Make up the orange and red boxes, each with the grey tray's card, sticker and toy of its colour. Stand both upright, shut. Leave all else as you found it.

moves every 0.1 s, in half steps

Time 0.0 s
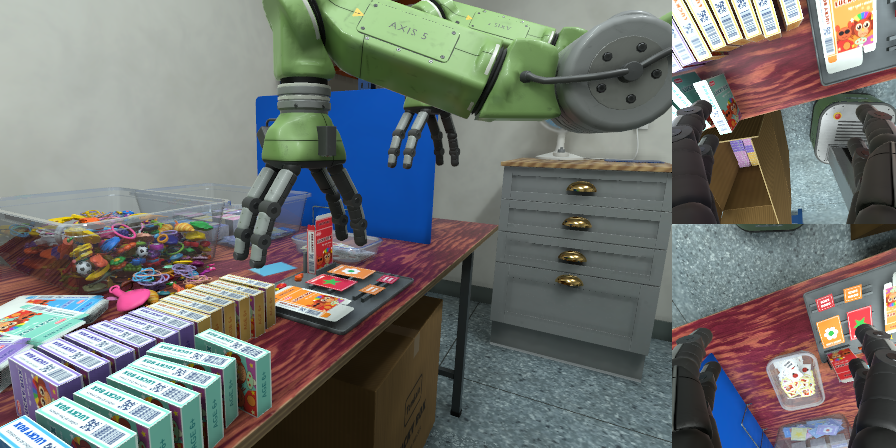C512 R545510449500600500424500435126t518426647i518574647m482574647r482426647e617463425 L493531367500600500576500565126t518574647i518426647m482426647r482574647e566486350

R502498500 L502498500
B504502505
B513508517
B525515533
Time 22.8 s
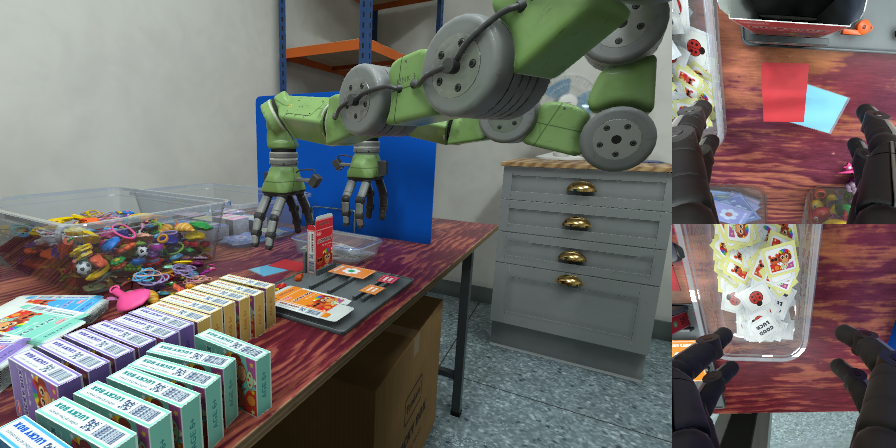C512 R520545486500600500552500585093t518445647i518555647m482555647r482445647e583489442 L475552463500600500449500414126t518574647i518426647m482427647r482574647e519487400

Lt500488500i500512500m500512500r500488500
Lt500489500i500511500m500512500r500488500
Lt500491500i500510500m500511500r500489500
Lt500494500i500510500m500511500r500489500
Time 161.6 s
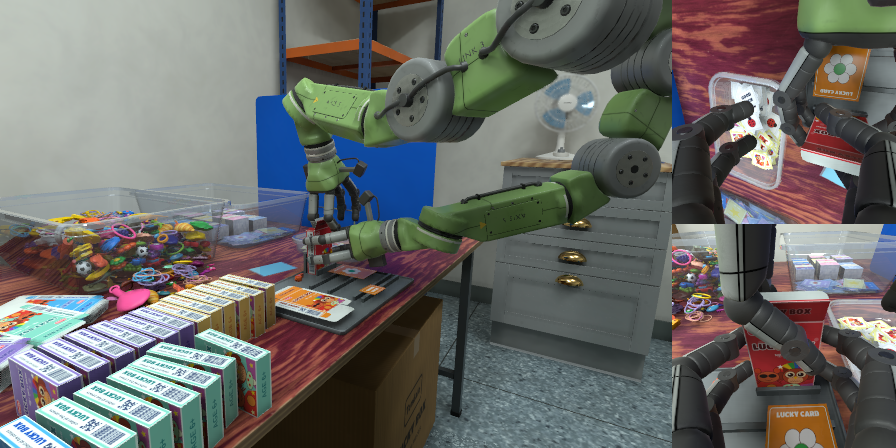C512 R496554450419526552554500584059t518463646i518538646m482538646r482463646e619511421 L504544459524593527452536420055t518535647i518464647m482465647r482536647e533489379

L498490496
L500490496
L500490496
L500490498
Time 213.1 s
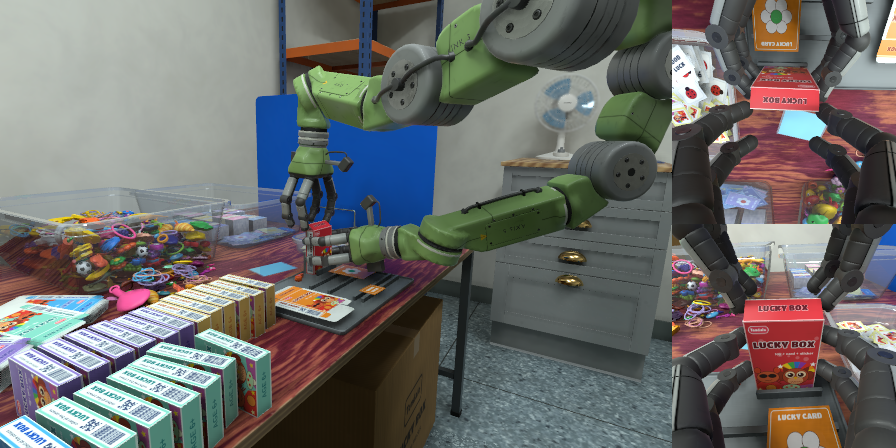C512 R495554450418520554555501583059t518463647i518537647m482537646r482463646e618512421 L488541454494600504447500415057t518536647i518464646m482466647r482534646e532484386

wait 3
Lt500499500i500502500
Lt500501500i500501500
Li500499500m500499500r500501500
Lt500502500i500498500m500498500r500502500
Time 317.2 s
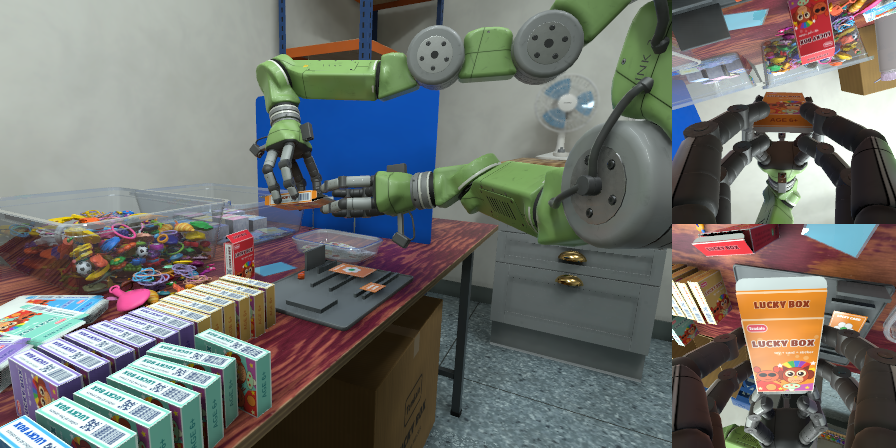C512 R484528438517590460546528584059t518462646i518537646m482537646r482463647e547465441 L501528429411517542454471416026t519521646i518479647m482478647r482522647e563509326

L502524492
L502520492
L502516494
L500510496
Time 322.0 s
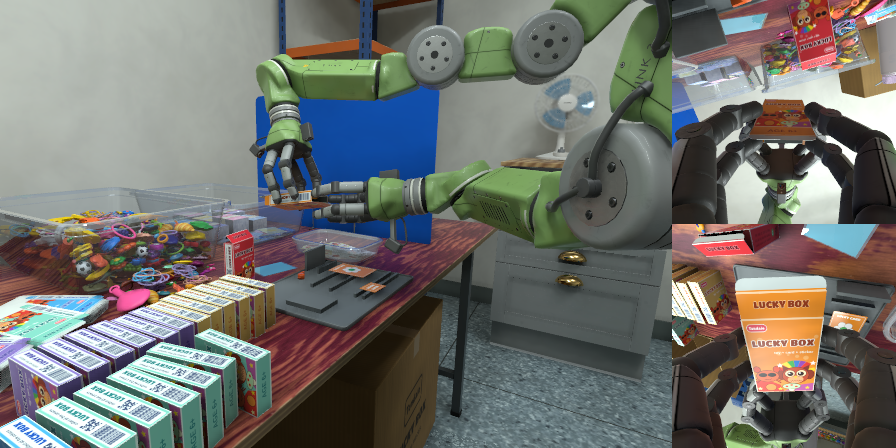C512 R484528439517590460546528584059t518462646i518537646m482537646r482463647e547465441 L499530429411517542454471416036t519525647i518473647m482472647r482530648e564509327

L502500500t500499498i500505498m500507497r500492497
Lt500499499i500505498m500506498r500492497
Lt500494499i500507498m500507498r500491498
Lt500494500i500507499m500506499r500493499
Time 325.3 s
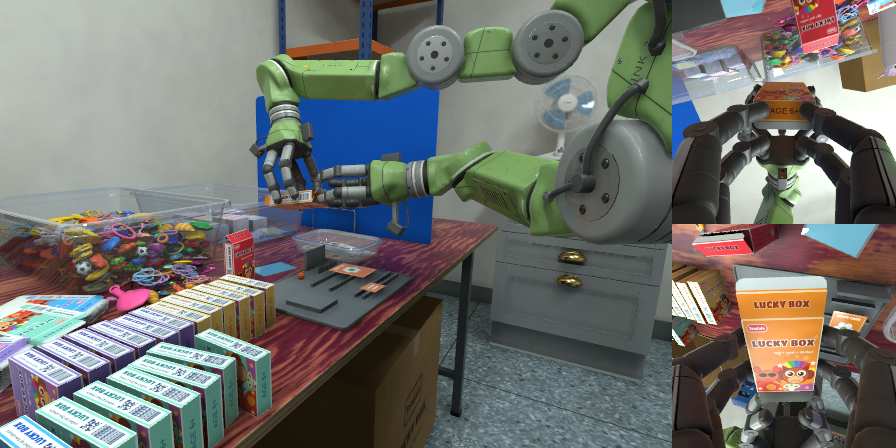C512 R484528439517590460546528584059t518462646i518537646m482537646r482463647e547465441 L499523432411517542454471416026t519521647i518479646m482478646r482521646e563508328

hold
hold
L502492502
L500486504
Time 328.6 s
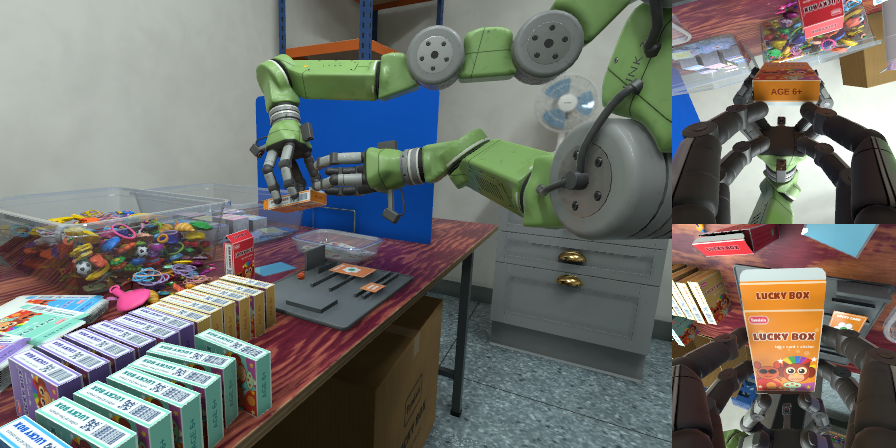C512 R484528439517590460546528584059t518462646i518537646m482537646r482463647e547465441 L498518434411516543454473415028t519522647i518478647m482478646r482521646e563508331

L502494498508500504500
L502492500506502506500
L498494502
L496498502
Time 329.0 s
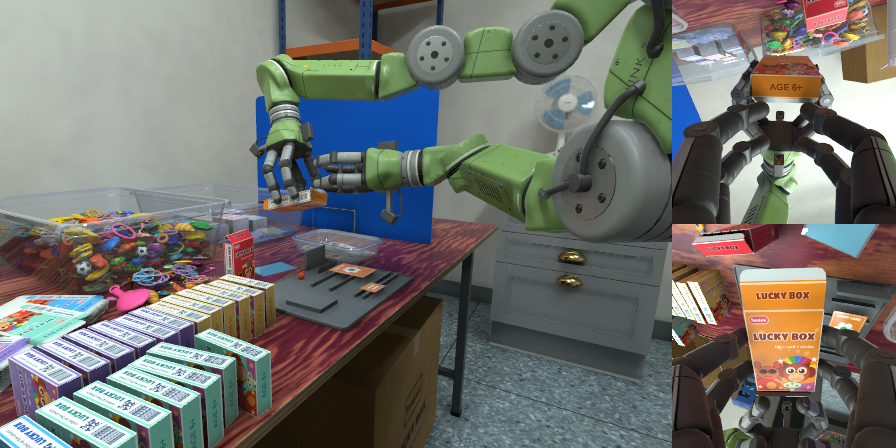C512 R484528438517590460546528584059t518462646i518537646m482537646r482463647e547465441 L497517434411512544454475415027t519522647i518479647m482478646r482521646e563508330

L496500504500500502500
L496500504
L496500502
L496500502
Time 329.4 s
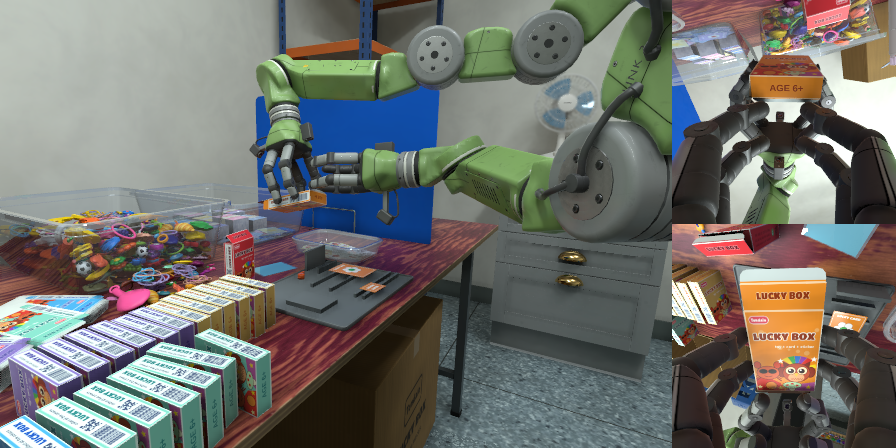C512 R484528439517590460546528584059t518462646i518537646m482537646r482463647e547465441 L496517435411511544455475415027t519522647i518479647m482478646r482521646e563509331

hold
L498500500
hold
L500500500
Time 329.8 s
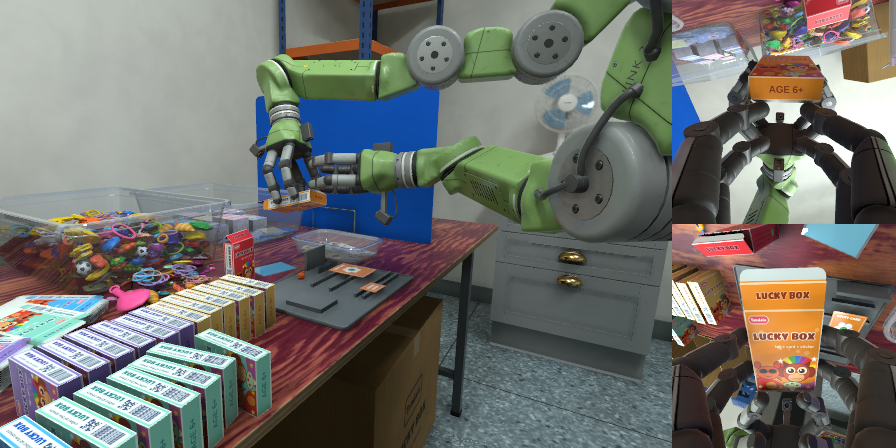C512 R484528438517590460546528584059t518462646i518537646m482537646r482463647e547465441 L495517435411511544455475415027t519522647i518479647m482478646r482521646e563509331

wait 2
Lt499500500
L502498498i500499499
L504498498
hold
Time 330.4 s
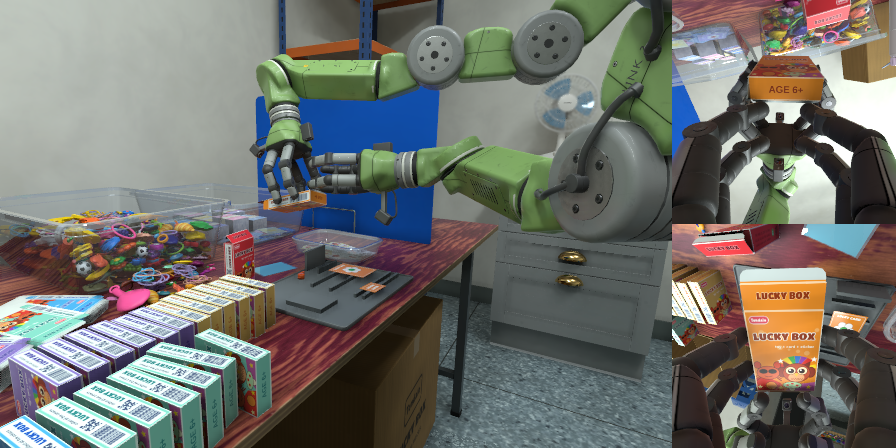C512 R484528438517590460546528584059t518462646i518537646m482537646r482463647e547465441 L496517435411511544455475415027t518522647i518478646m482478646r482521646e563509331

L504498498
L504498498i500500501
L506498498t501500500
hold
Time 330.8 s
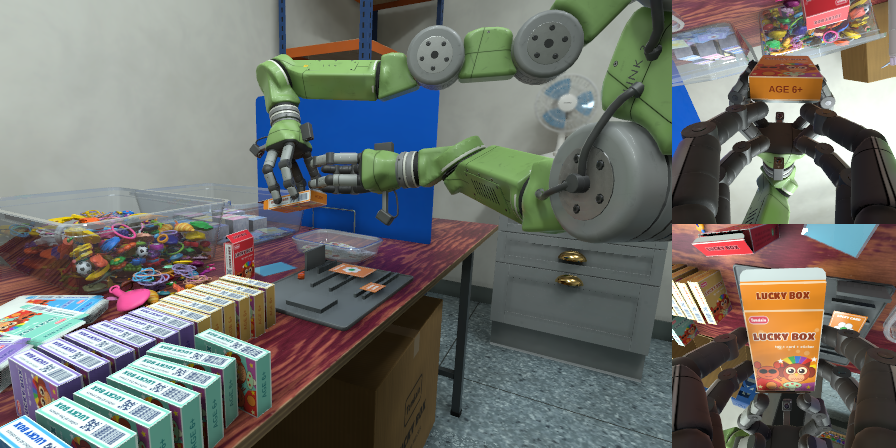C512 R484528438517590460546528584059t518462646i518537646m482537646r482463647e547465441 L496517435411511544455475415028t518522647i518478647m482478646r482521646e563509331

hold
hold
hold
hold
L504498498502500502500
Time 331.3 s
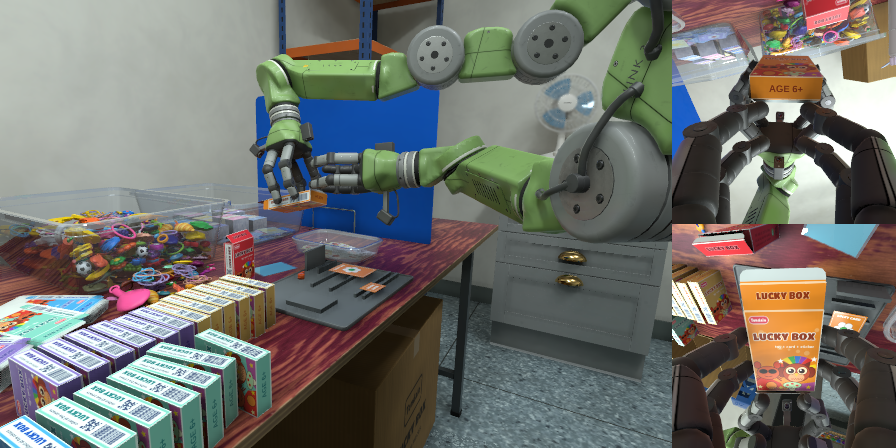C512 R484528438517590460546528584059t518462646i518537646m482537646r482463647e547465441 L496517435411511544455475415028t519522647i518478647m482478646r482521646e563509331

L506496498
L508494498502502504500
L508494498502502504500
L506496498502500504500
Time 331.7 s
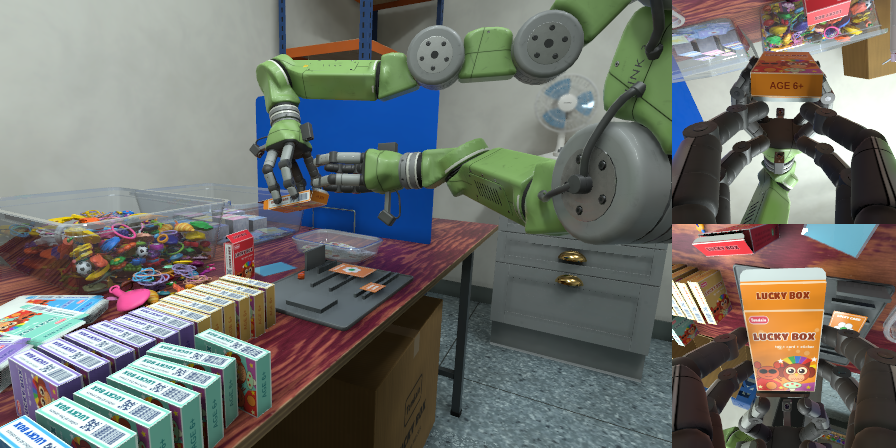C512 R484528438517590460546528584059t518462646i518537646m482537646r482463647e547465441 L497516434411508545454475415028t519522647i518478647m482478646r482521646e563509330

L504496498502500504500
hold
hold
hold
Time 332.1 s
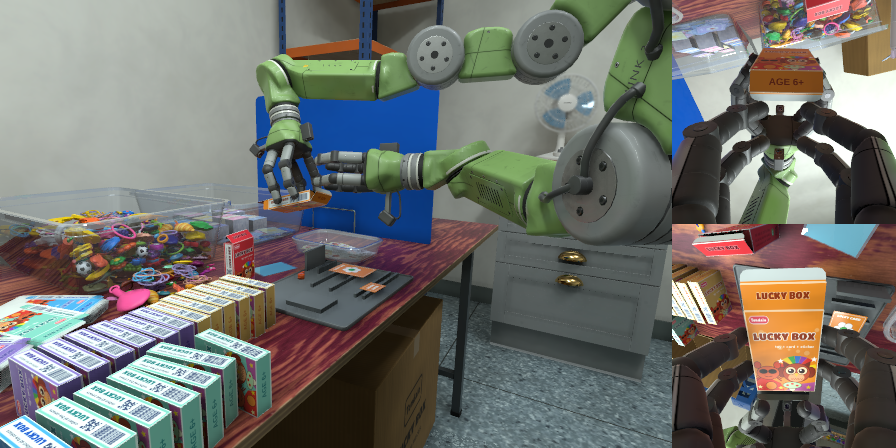C512 R484528439517590460546528584059t518462646i518537646m482537646r482463647e547465441 L498516434411507545455475414028t519522647i518478647m482478646r482521646e563509330

hold
hold
hold
hold
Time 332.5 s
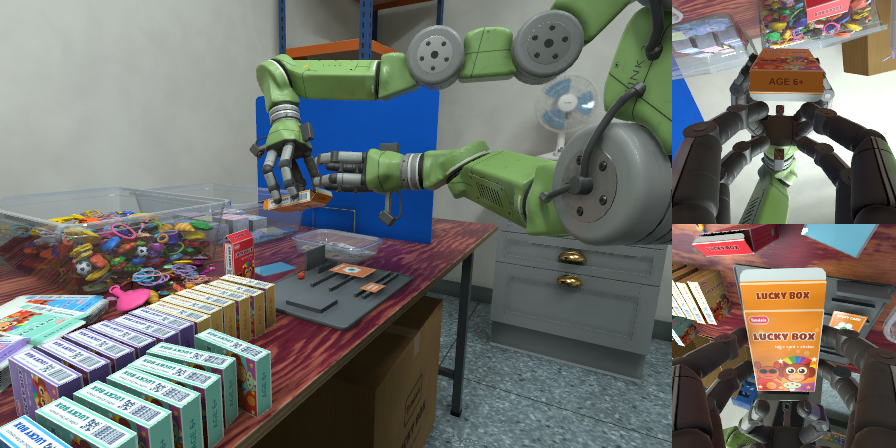C512 R484528438517590460546528584059t518462646i518537646m482537646r482463647e547465441 L498516434411507545455475414028t519522647i518478647m482478646r482521646e563509330

hold
L506498496
L508498494
L508498494502500500500
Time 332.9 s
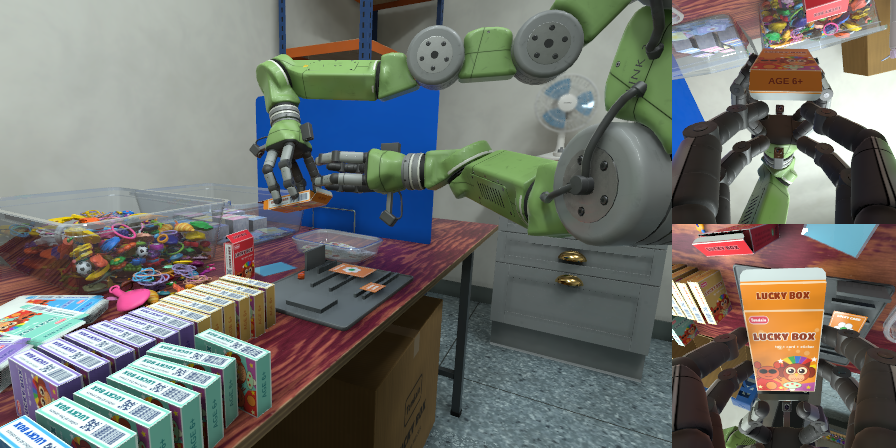C512 R484528439517590460546528584059t518462646i518537646m482537646r482463647e547465441 L498516434411507545455475414028t519522647i518478647m482478646r482521646e563509329

L508500494
L506502496
L502504498
hold
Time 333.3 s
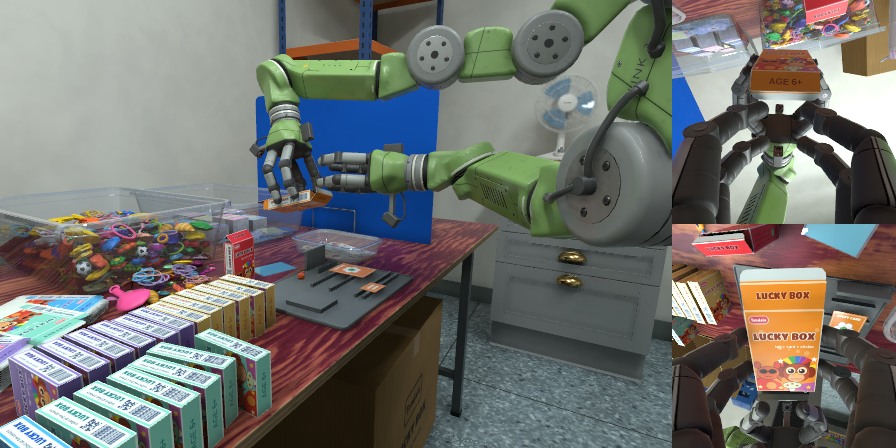C512 R484528438517590460546528584059t518462646i518537646m482537646r482463647e547465441 L499516433411506545455475414028t519522647i518478647m482478646r482521646e563509328

L498502500
L498502500
L498502500
L500502500
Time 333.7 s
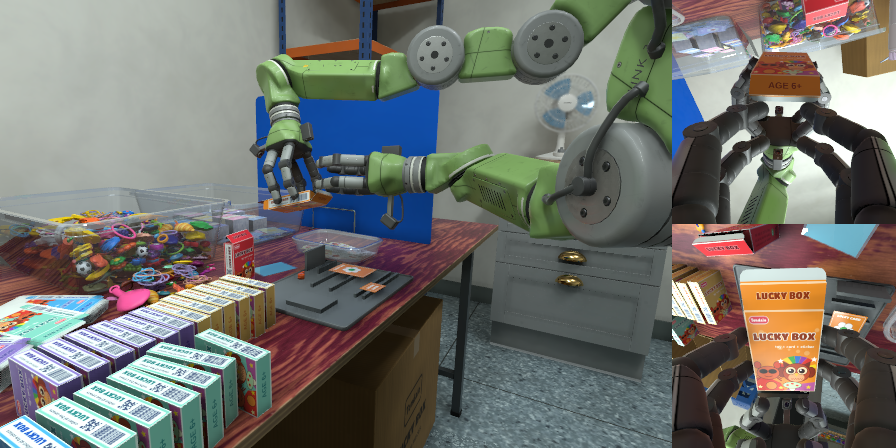C512 R484528438517590460546528584059t518462646i518537646m482537646r482463647e547465441 L498517433411506545455475414028t519522647i518478647m482478646r482521646e563509328

L500500500
L500500500
hold
hold
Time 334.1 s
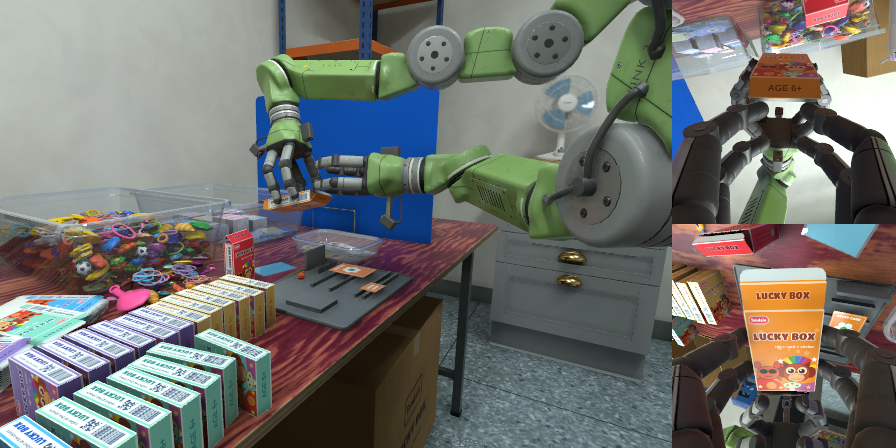C512 R484528438517590460546528584059t518462646i518537646m482537646r482463647e547465441 L498517433411506545455475414028t519522647i518478647m482478646r482521646e563509329

hold
hold
L502500500
hold
L500500500
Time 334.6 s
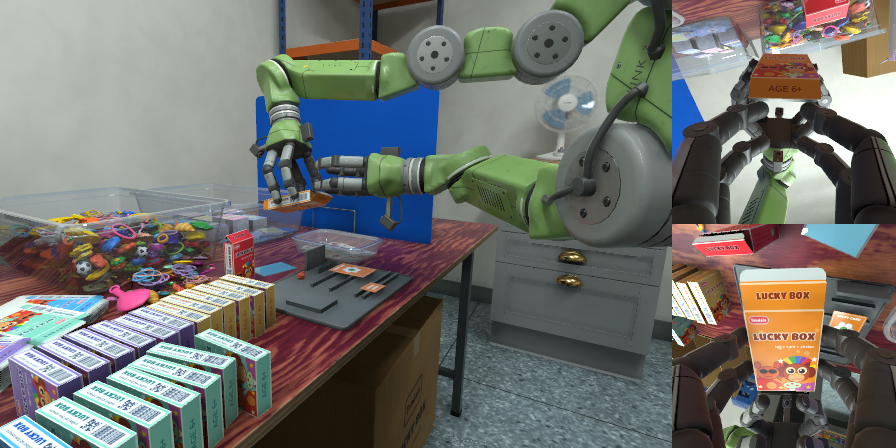C512 R484528438517590460546528584059t518462646i518537646m482537646r482463647e547465441 L498517433411506545455475414028t519522647i518478647m482478646r482521646e563509329

hold
hold
hold
hold
hold
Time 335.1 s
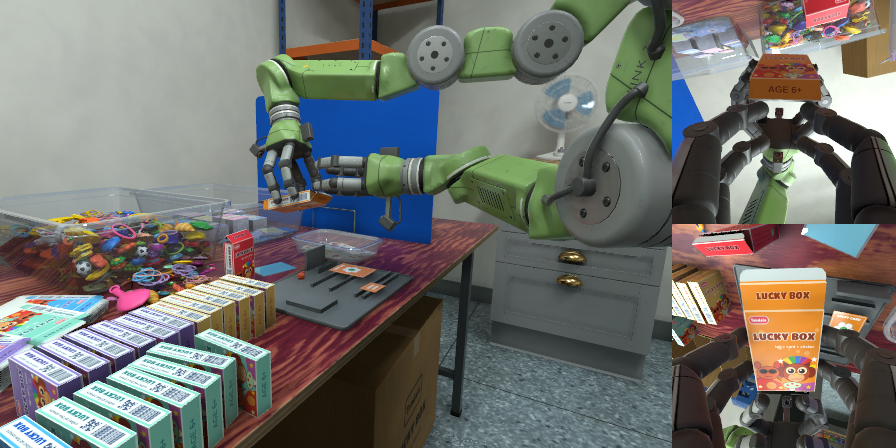C512 R484528438517590460546528584059t518462646i518537646m482537646r482463647e547465441 L498518433411506545455475414028t519522647i518478647m482478646r482521646e563509329

L502500500
hold
hold
L506494498
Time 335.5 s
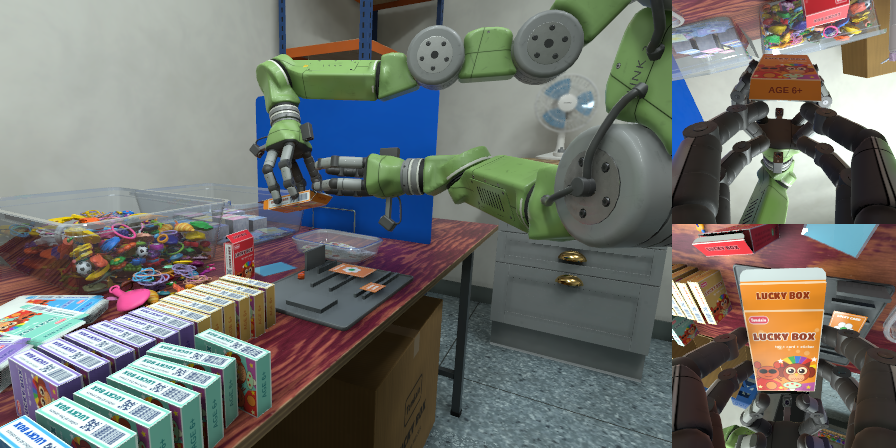C512 R484528438517590460546528584059t518462646i518537646m482537646r482463647e547465441 L498518433411506545455475414028t519522647i518478647m482478646r482521646e563509329

L510490496
L514492494498498496500
L516498492494498490500
L516508490492496486500
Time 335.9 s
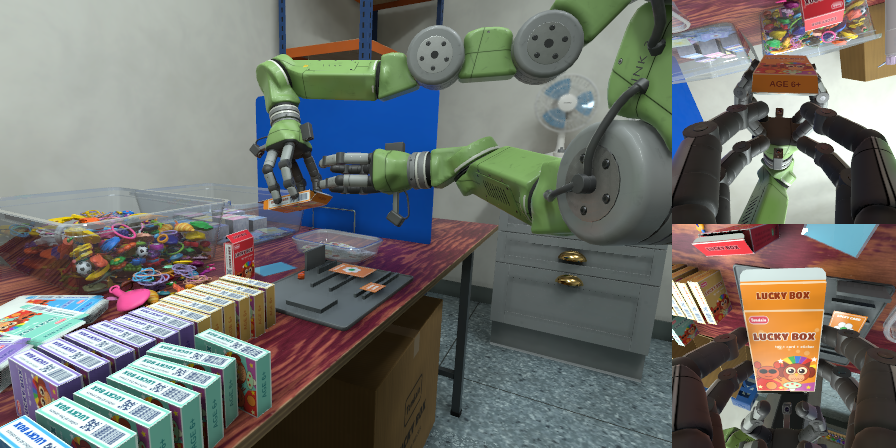C512 R484528438517590460546528584059t518462646i518537646m482537646r482463647e547465441 L501517432411512544455475414028t519522647i518478647m482478646r482521646e563509328

L512514490492496486500
L508510494494498492500
hold
hold
hold
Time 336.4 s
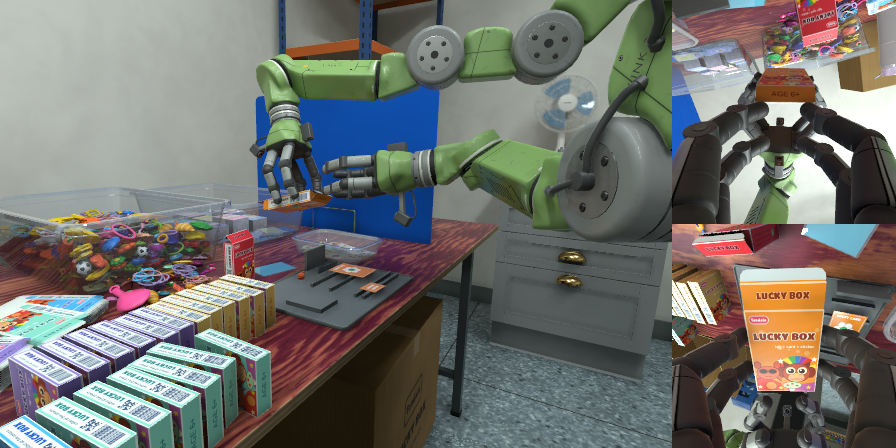C512 R484528438517590460546528584059t518462646i518537646m482537646r482463647e547465441 L502519431411518542455475415028t519522647i518478647m482478646r482521646e563508328

L502502498500498498500t500506500i500495500m500494501r500506501
L502506496t500511500i500489500m500489501r500512501
L502510496498500498500t500516500i500484500m500484500r500517500
L502514494498500496500t500517500i500482500m500482500r500519500
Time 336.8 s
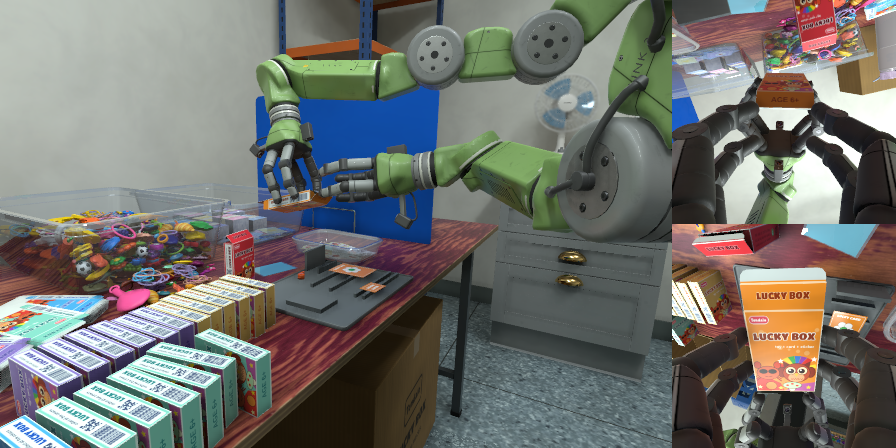C512 R484528439517590460546528584059t518462646i518537646m482537646r482463647e547465441 L502521430411520541455475415052t519535647i518467647m482467647r482534647e563508328

L502518494498498496500
L504518494498498496500
L504516494498498496500
L504516494498498496500
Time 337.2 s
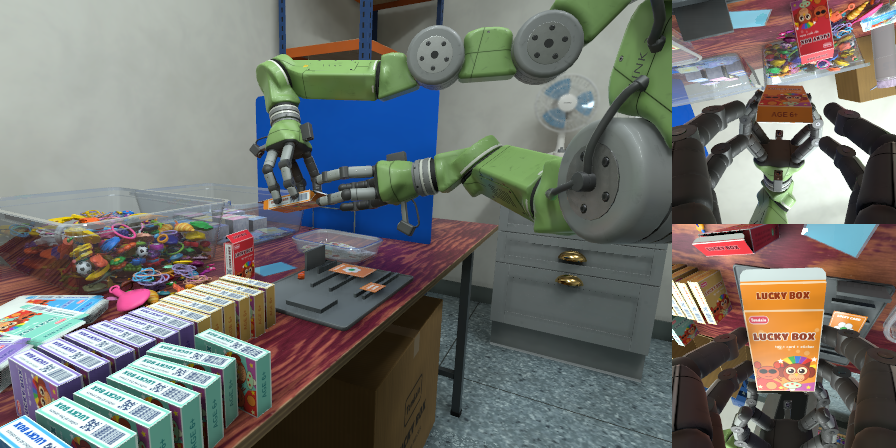C512 R484528438517590460546528584059t518462646i518537646m482537646r482463647e547465441 L502525429411523540455475414071t519544647i518457647m482456647r482544647e563508327

L502516494498500496500i500499500
L502512494498500496500
L502510496
L502510498500498498500
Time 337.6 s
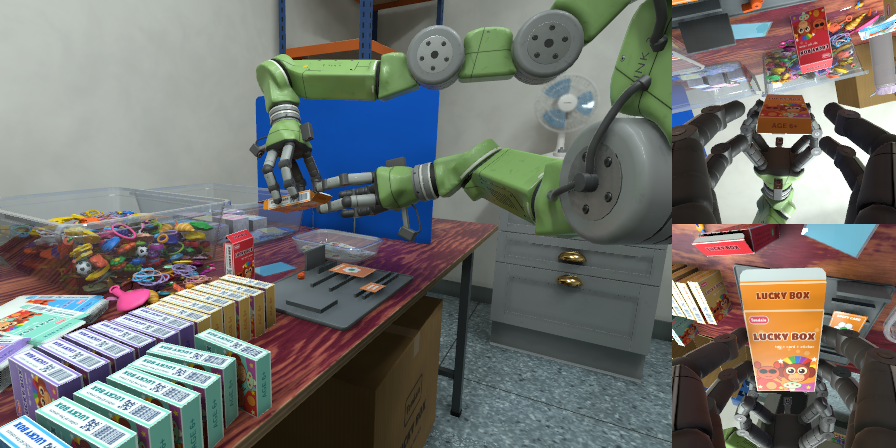C512 R484528438517590460546528584059t518462646i518537646m482537646r482463647e547465441 L502528428412525539455475414072t519544647i518456647m482456647r482544647e563508327

L498508500
L492504504
L486504508
L482506510
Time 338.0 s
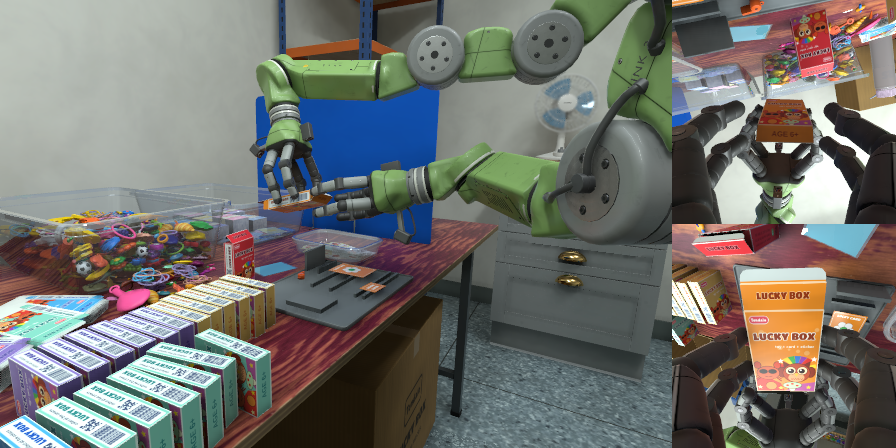C512 R484528438517590460546528584059t518462646i518537646m482537646r482463647e547465441 L500529429412526539455476414072t519544647i518456647m482456647r482544647e563508328

L480506509
L480504509
L484502508
L490502504
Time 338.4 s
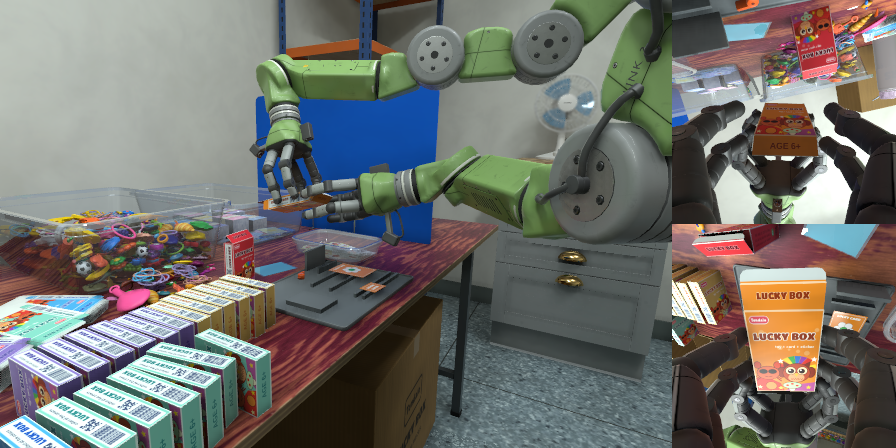C512 R484528439517590460546528584059t518462646i518537646m482537646r482463647e547465441 L496530431411526539455476414072t519544647i518456647m482456647r482544647e563509331

L496502502
L500500500
hold
hold
Lt500495500i500504500m500505500r500496500
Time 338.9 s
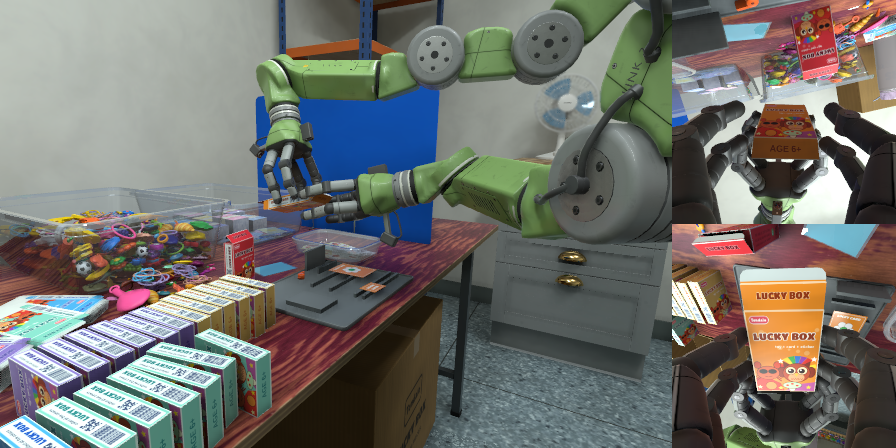C512 R484528438517590460546528584059t518462646i518537646m482537646r482463647e547465441 L495531431412526539455476414072t519544647i518456647m482456647r482544647e563509331

hold
Lt500495500i500504500r500496500
Lt500495500i500505500m500505500r500495500
Li500505500m500505500r500495500
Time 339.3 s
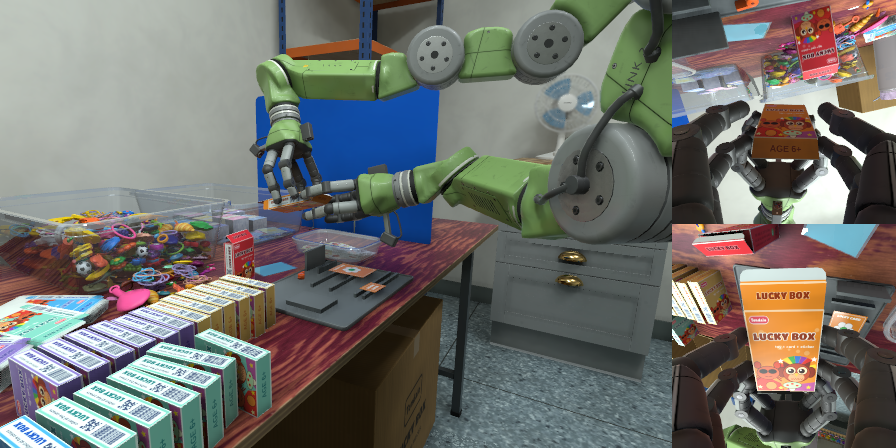C512 R484528438517590460546528584059t518462646i518537646m482537646r482463647e547465441 L495531431412526539455476414060t519537647i518461647m482462647r482539647e563509331

Li500505500r500495500
Lt500498499i500504499m500504499r500496499
Lt500494499i500508498m500510498r500491498
Lt500493499i500510498m500513498r500488498
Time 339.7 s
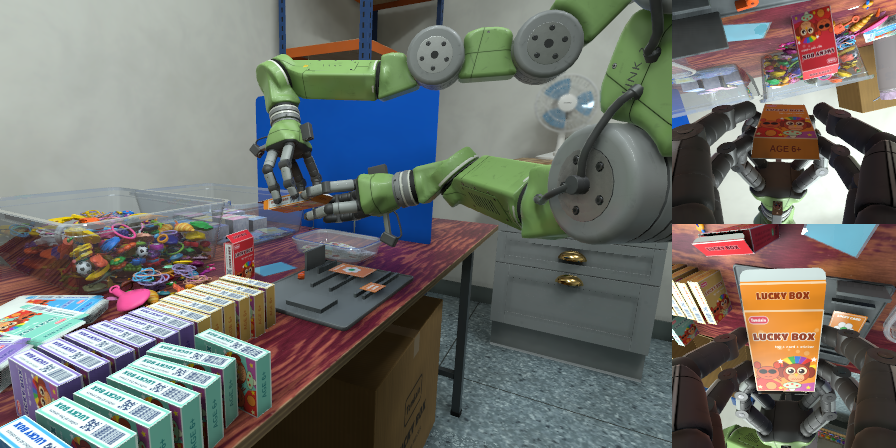C512 R484528438517590460546528584059t518462646i518537646m482537646r482463647e547465441 L495531431412526539455476414048t519532646i518468646m482463647r482537647e563509331

Lt500501501i500499501m500503500r500497500
Li500495501r500497500
Lm500503500
Lm500504500r500495500
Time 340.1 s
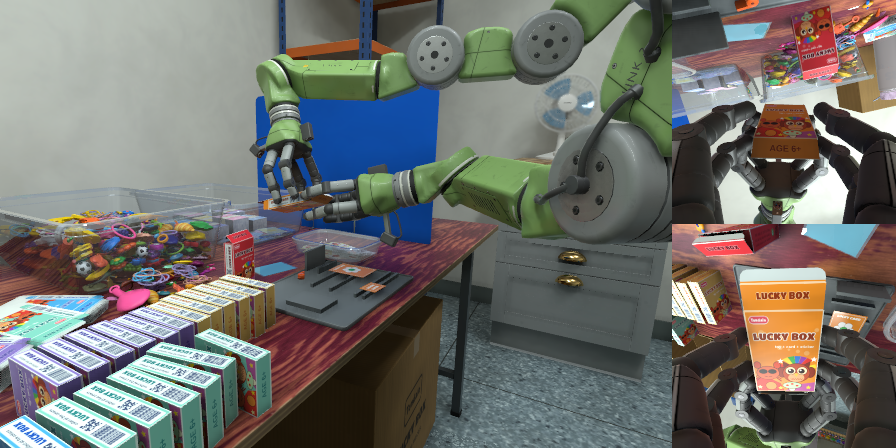C512 R484528438517590460546528584059t518462646i518537646m482537646r482463647e547465441 L495531431412526539455476414053t519535647i518465647m482462647r482538647e563509331

hold
Lm500505499
Lm500506499r500494499
hold
Lm500507499r500493499
hold
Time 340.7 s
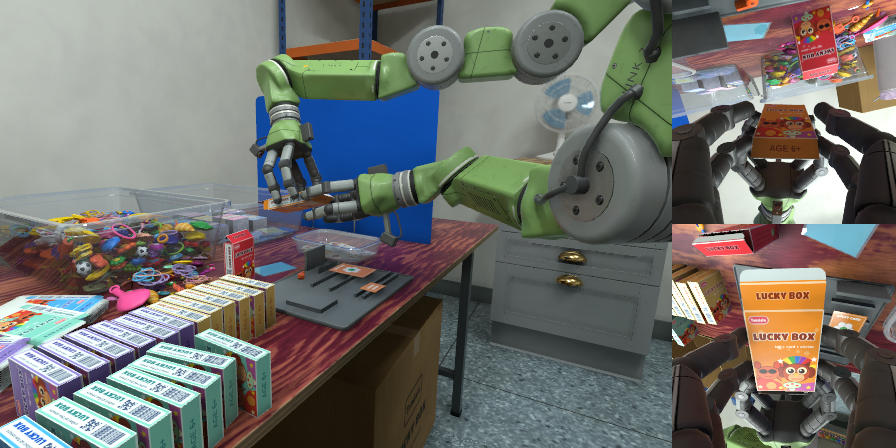C512 R484528438517590460546528584059t518462646i518537646m482537646r482463647e547465441 L495531431412526539455476414054t519535647i518465647m482463647r482537647e563509331

Lr500493499
Lm500508499
Rt500503500i500496500m500496500r500504500 Lr500492499
Rt500502500i500497500m500497500r500503500 Lm500509499
Ri500498500r500502500 Lr500491499
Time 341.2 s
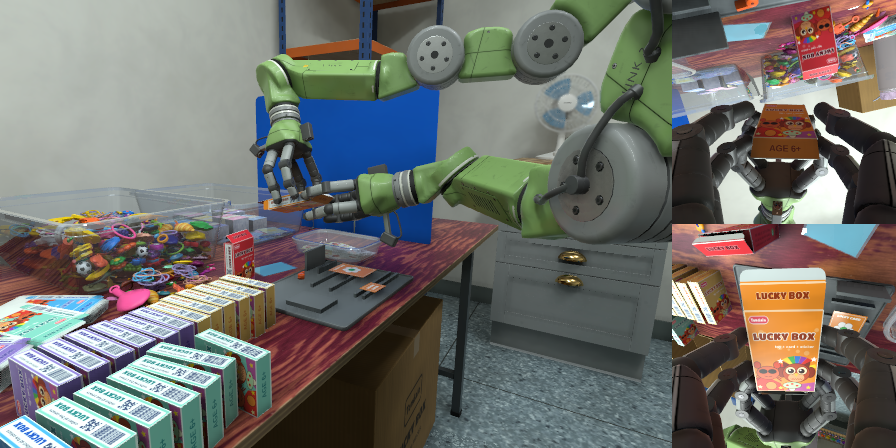C512 R484528438517590460546528584059t518462647i518537646m482537646r482462647e547465441 L495531431412526539455476414054t519535647i518465647m482463647r482537647e563509331

Rt500501500m500498500
Ri500499500r500502500 Lm500510499
Rr500501500 Lr500490499
hold
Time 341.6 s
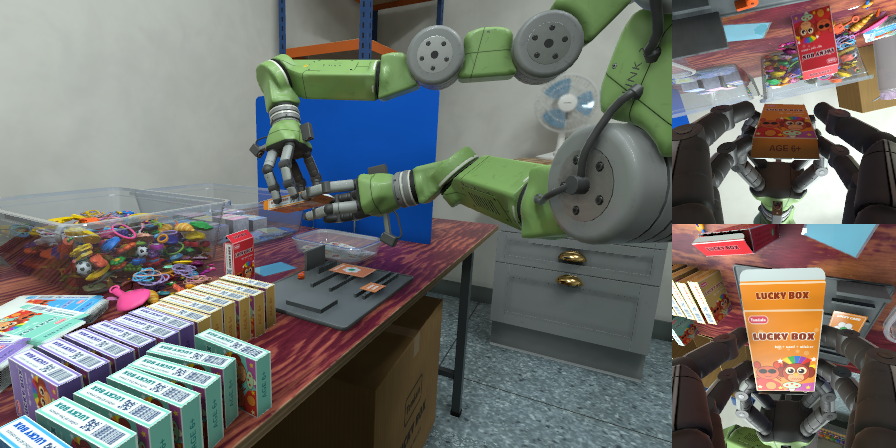C512 R484528438517590460546528584060t518462647i518537647m482537647r482462647e547465441 L495531431412526539455476414054t519535647i518465647m482463647r482537647e563509331

R500500500500498498500m500499500 Lm500511498
R498500500502498496500 Lr500489498
R496500500502498496500
R496502502502498496500 Lm500512498
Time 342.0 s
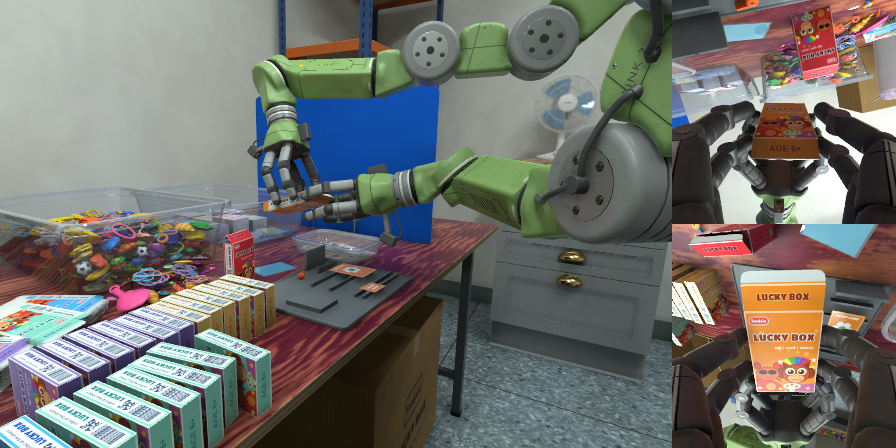C512 R483528439520590461545527585060t518462647i518537647m482538647r482462647e545463441 L495531431412526539455476414054t519535647i518465647m482463647r482537647e563509331

R496502502502498496500i500499500 Lr500488498
R498500500504498498500
R500498500504498498500 Lm500513498
Lr500487498
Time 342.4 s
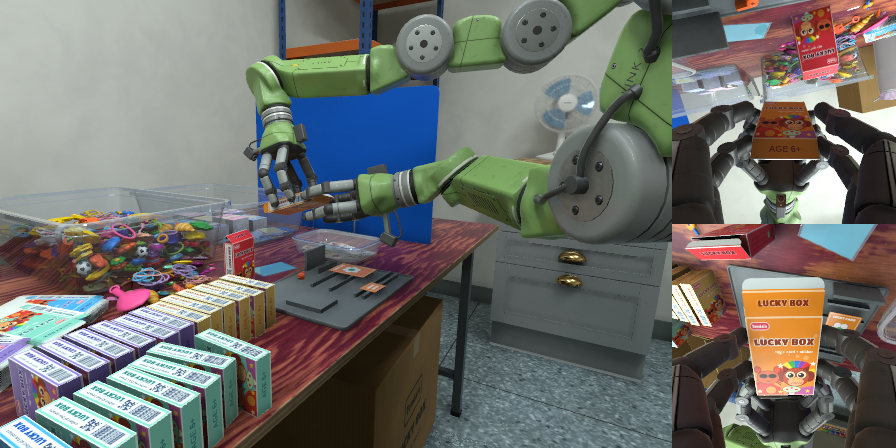C512 R483529439523590463545524586060t518462647i518538647m482538647r482462647e542460441 L495531431412526539455476414054t519535647i518465647m482463647r482537647e563509331

hold
R502500498 Lm500514498
hold
Lr500486497
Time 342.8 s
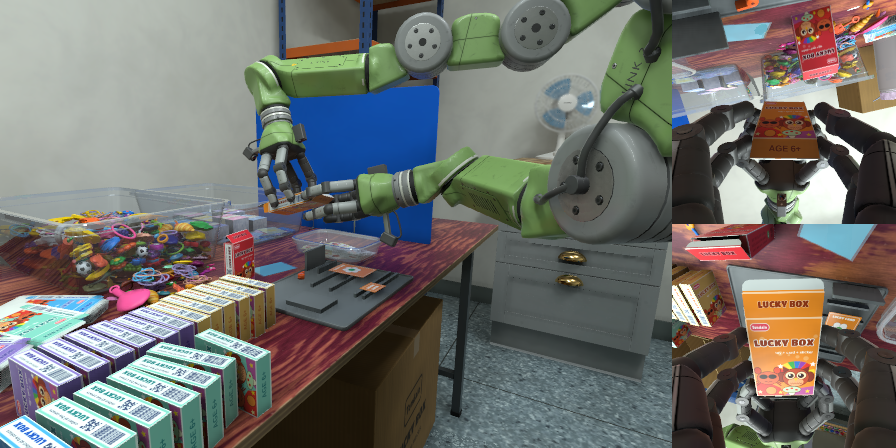C512 R482529439523590464545523586060t518462647i518538647m482538647r482462647e541460441 L495531431412526539455476414054t519535647i518465647m482463647r482537647e563509331

hold
Lm500515497
R502498500502500498500 Lr500486497
Lr500485497
